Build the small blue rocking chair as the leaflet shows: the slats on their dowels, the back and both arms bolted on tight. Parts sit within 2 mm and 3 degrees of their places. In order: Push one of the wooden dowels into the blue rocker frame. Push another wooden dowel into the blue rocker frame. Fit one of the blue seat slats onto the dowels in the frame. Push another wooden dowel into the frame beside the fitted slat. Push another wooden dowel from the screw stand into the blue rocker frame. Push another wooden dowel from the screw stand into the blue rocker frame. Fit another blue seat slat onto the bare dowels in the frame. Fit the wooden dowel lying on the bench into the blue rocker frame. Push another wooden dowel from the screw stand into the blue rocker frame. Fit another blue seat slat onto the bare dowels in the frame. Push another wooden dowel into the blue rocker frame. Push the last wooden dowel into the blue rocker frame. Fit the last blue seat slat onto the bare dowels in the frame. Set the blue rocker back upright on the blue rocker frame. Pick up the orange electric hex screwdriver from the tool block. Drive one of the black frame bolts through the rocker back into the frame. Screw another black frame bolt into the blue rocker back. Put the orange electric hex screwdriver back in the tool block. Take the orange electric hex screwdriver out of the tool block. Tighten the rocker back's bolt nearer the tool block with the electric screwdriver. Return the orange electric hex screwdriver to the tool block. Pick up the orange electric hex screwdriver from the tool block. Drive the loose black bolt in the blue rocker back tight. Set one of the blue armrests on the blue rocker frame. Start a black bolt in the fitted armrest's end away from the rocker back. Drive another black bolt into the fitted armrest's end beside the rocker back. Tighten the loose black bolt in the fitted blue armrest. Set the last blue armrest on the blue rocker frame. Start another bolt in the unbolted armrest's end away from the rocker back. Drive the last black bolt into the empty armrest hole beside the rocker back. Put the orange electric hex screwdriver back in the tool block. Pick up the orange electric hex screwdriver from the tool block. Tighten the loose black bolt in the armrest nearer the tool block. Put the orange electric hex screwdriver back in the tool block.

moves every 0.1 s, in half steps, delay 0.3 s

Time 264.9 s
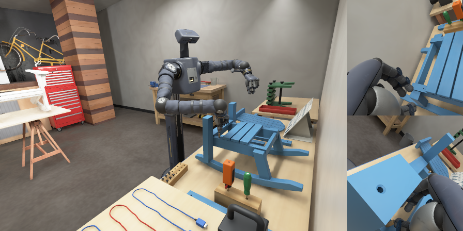C518 R563603491506599513539485591017t515531624i524563625m506563625r490540566l478539560e479558485 L632561547502598482493518598016t515469624i524438625m506438625r490460566l479461560e644516659

R500516500
R500522500
R499526501
R500532503t500500501
R500540503t500499501
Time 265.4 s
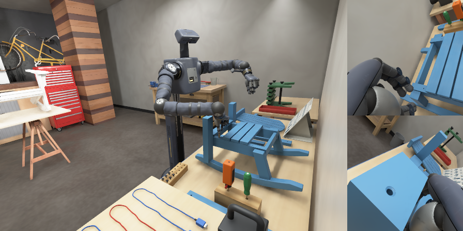C518 R563605492508598516543483589017t515531624i524563625m506563625r490540566l478539560e479560486 L632561548502598482493518598016t515469624i524438625m506438625r490460566l479461560e644516659

R501544504
R500550506t500497502
R501556507t499495502
R501556510
Rt498492503
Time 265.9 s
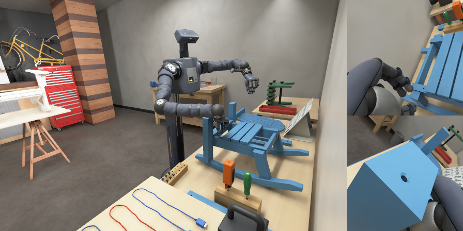C518 R563608491508599514543484589014t516534623i524563625m506563625r490540566l478539560e479561487 L632560548502598482493518598016t515469624i524438625m506438625r490460566l479461560e644516659

R503536511t497490503
R504514510t494489504
R511490500t491487504e504492496
R521470487t492489503
R527462479t497495501
